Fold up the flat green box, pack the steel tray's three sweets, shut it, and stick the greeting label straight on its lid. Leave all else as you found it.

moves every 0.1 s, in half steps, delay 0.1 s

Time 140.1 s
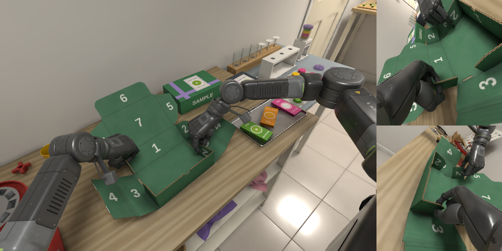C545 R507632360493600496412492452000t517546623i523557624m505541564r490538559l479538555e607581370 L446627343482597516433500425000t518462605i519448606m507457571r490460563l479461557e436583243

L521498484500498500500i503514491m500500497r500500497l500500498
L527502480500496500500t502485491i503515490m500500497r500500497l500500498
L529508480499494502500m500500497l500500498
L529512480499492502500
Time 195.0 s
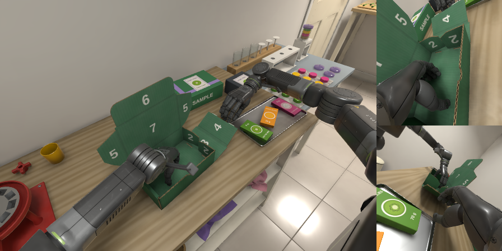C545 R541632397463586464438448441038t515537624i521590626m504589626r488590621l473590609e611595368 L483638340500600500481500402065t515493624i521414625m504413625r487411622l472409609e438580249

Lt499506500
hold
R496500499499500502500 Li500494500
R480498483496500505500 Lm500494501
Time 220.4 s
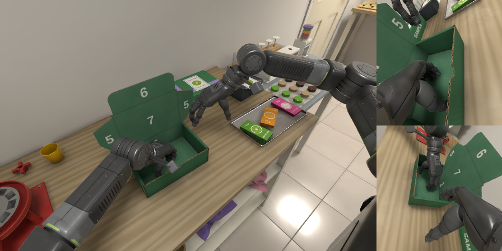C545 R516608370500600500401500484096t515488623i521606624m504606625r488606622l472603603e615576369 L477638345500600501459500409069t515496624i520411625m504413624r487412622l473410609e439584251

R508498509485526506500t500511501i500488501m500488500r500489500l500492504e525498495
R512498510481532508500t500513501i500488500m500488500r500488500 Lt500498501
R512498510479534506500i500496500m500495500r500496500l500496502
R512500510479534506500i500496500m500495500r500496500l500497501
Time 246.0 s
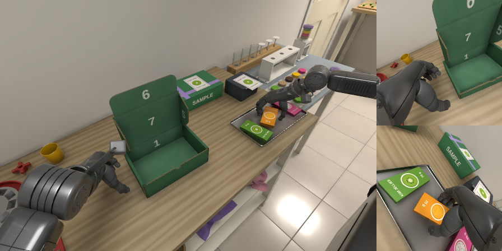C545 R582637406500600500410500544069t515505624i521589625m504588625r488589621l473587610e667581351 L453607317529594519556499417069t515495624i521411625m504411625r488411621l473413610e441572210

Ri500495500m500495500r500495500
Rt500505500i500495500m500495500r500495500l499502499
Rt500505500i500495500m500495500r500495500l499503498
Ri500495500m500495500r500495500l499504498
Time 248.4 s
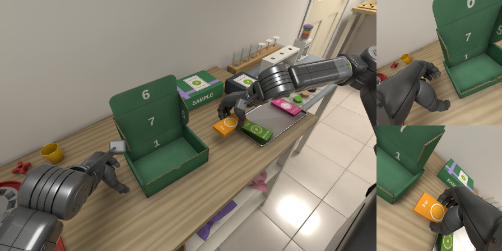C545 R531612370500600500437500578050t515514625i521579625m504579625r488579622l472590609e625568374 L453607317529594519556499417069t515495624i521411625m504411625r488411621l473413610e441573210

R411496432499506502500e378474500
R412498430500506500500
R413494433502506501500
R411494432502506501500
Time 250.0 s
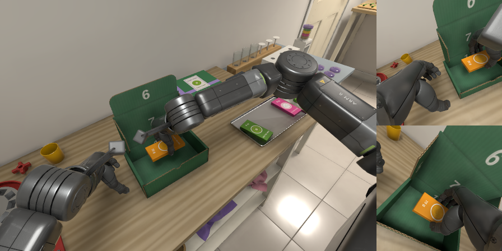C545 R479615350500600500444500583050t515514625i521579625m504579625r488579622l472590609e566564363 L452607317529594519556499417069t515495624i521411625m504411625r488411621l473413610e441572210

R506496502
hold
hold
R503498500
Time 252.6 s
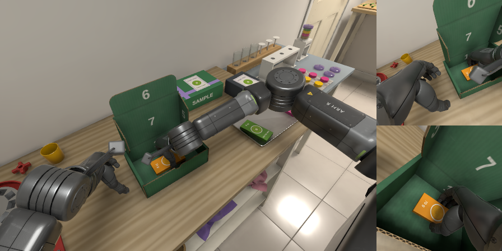C545 R478637352500600500444500583053t515512624i521580625m504580625r487580621l473590609e564576364 L452607317529594519556499417069t515495624i521411625m504411625r488411621l473413610e441572210

Rt500498500i500503500m500503500r500503500l500504499
Rt500495500i500505500m500505500r500506500l499505498
Rt500496500l500503499
Rl500501500
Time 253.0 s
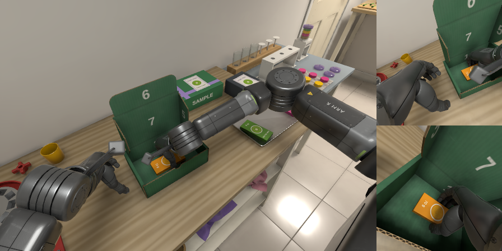C545 R478637352500600500444500583061t515509624i521585625m504585625r487585621l473593608e564576364 L452607317529594519556499417069t515495624i521411625m504411625r488411621l473413610e441572210

Rl500499500
R504472498l500497501
R504430498l500497501
R512398495l500497501e510442498
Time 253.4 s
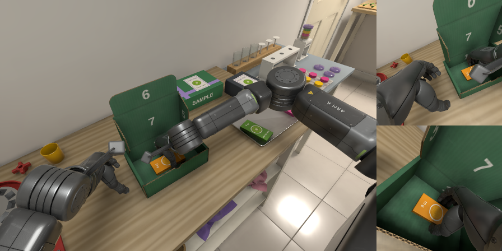C545 R478634352500600500444500583064t515507624i521586625m504586625r487587621l473592608e564575364 L452607317529594519556499417069t515495624i521411625m504411625r488411621l473413610e441572210

R527396486
R553416476
R582444469
R603466479500494500500
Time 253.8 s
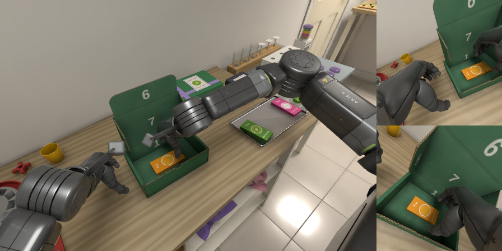C545 R485615348499600500444500583064t515507624i521586625m504586625r487587621l473589609e569565365 L452607317529594519556499417069t515495624i521411625m504411625r488411621l473413610e441572210

R610482505500488497500e593488535
R610490533500484497500e614498537
R606496551498482499500e633508534
R601498560500480500500e636518524
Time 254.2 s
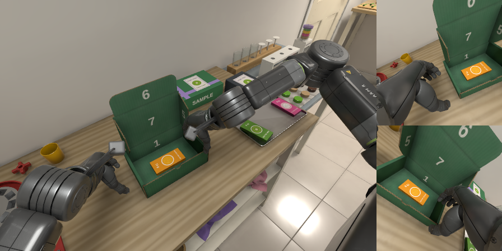C545 R506612351500600500437500578064t515507624i521586625m504586625r487587621l473589609e587562372 L452607317529594519556499417069t515495624i521411625m504411625r488411621l473413610e441572210

R600502561500480500500e642522513
R600502561498480499500
R600500561498480499500
R600500561500480500500
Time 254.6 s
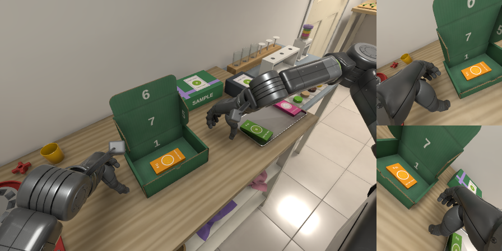C545 R526612363500600500426500568064t515507624i521586625m504586625r487587621l473589609e616566375 L453607317529594519556499417069t515495624i521411625m504411625r488411621l473413610e441572210

R598500560500480500500
R595500558500476500500
R589504555501470498500
R576506547501464498500
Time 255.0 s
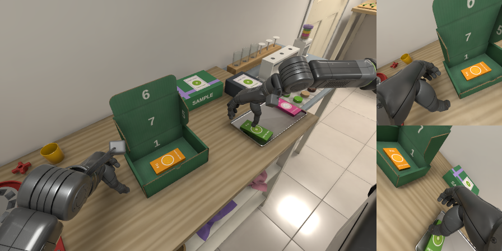C545 R546613376499600500417500555064t515507624i521586625m504586625r487587621l473589609e642573369 L453607317529594519556499417069t515495624i521411625m504411625r488411621l473413610e441572210

R557506534500460500500
R539508525500458500500
R527510517500458500500
R518510510501458498500
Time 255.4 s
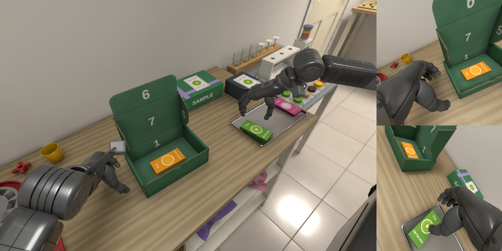C545 R556614382500600499406500534064t515507624i521586625m504586625r487587621l473589609e655577361 L453607317529594519556499417069t515495624i521411625m504411625r488411621l473413610e441572210

R513510506501458498500
R510510503500458500500
R507510504500460500500
R506510502502460501500
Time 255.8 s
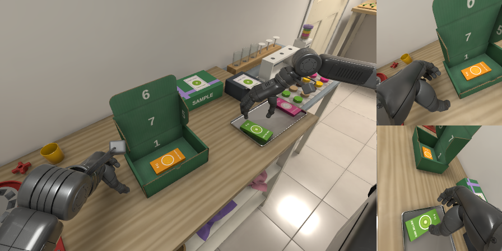C545 R559617384500600499400500501064t515507624i521586625m504586625r487587621l473589609e656578361 L453607317529594519556499417069t515495624i521411625m504411625r488411621l473413610e441572210

R507510501502458501500
R509512502500458500500e485494511
R509510502501458498500e483494512
R506508502501460498500
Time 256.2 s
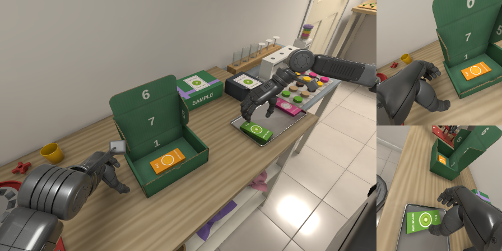C545 R561619385500600499403499476064t515507624i521586625m504586625r487587621l473589609e654578363 L453607317529594519556499417069t515495624i521411625m504411625r488411621l473413610e441572210

R506510502500460500500
R507512501500460500500
R509510502500458500500
R509510502500460500500
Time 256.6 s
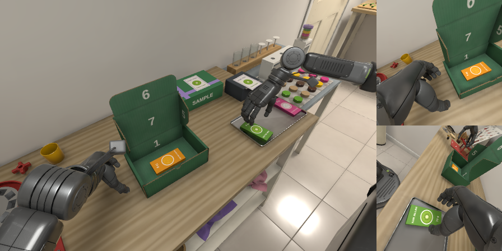C545 R562622385500600500416500446064t515507624i521586625m504586625r487587621l473589609e649578365 L453607317529594519556499417069t515495624i521411625m504411625r488411621l473413610e441572210

R507508504500460500500
R506508502500468500500
hold
hold
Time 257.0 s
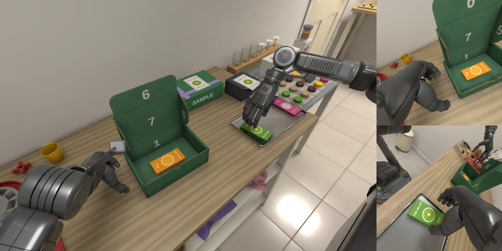C545 R563624386500600499431499427064t515507624i521586625m504586625r487587621l473589609e644579368 L453607317529594519556499417069t515495624i521411625m504411625r488411621l473413610e441572210

hold
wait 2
R500498497
R498498496
hold
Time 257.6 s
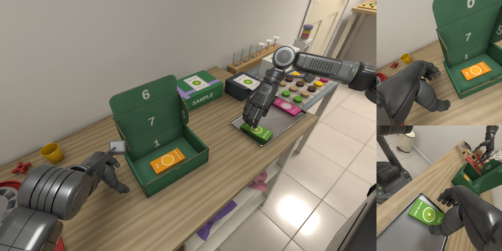C545 R563624386500600499431499427064t515507624i521586625m504586625r487587621l473589609e643580369 L453607317529594519556499417069t515495624i521411625m504411625r488411621l473413610e441572210

hold
hold
R504536501500498500500t500498500i500502500m500502500r500502500l500501500
R506570502
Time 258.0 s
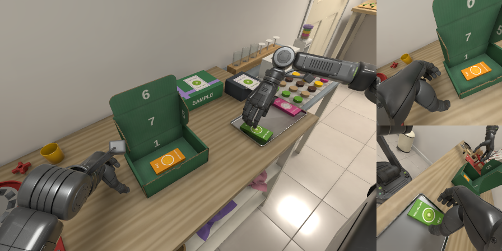C545 R563624386500600500431499427064t515507624i521586625m504586625r487587621l473589609e643580369 L453607317529594519556499417069t515495624i521411625m504411625r488411621l473413610e441572210

R504570501m500502500l500501500e500512500
R502542501l500501500
R500516500
hold
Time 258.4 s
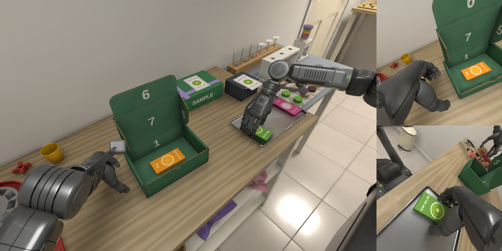C545 R564637387500600499432499427067t515506624i521588625m504588625r487588621l473590609e643582369 L453607318529594519556499417069t515495624i521411625m504411625r488411621l473413610e441572210

hold
Rr500501501
Rm500502500
Rt500505500i500494500m500495500r500495500l500496500
Rl500496500
Ri500495500l499497500
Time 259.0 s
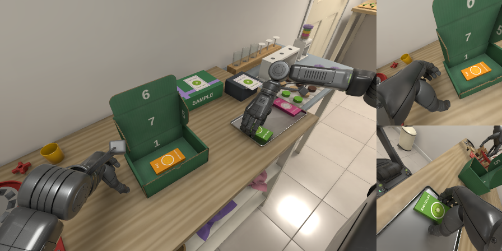C545 R564637387500600499432499427066t515506624i521587625m504587625r487587622l473589609e643582369 L453607317529594519556499417069t515495624i521411625m504411625r488411621l473413610e441572210

Rt500504500i500495500m500495500r500495500l499501499
Rt500504500i500495500m500495500r500495500l499503498
Rt500504500i500495500m500495500r500495500l499505498
R501498498t500499500i499500500m500495500r500495500l499508498
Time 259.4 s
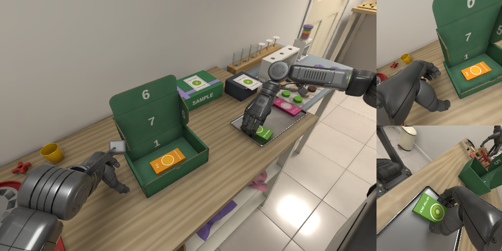C545 R564637387500600499432499427055t515511624i521581625m504581625r487581621l473582611e643582369 L453607317529594519556499417069t515495624i521411625m504411625r488411621l473413610e441572210

Rt500504500i500499500m501500500r500495500
Rt501510499i500496500m500500499r500499500
Rt501516498i500494499m500499499r500499500
R500480497t500514498
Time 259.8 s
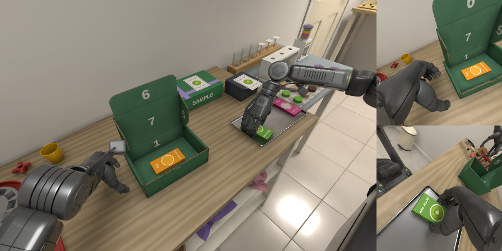C545 R564637387500600499432499427053t515511625i521579625m504578625r487577622l473589609e643582369 L453607317529594519556499417069t515495624i521411625m504411625r488411621l473413610e441572210

R500446497500504500500t500514499i500492499m500496500
R498428496502512501500m500495500
R497436495501526498500
R495458493500536500500
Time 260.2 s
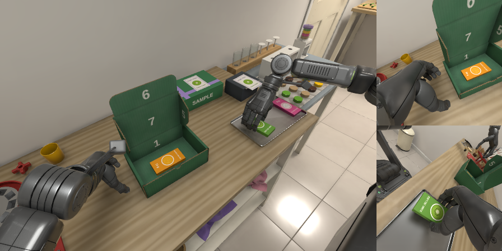C545 R563631387500600499431499428050t516514624i521579625m504579625r487578622l472590609e644580368 L453607318529594519556499417069t515495624i521411625m504411625r488411621l473413610e441572210

R492474494500540500500
R492482494500542500500
R492484494500542500500
R495484493500542500500
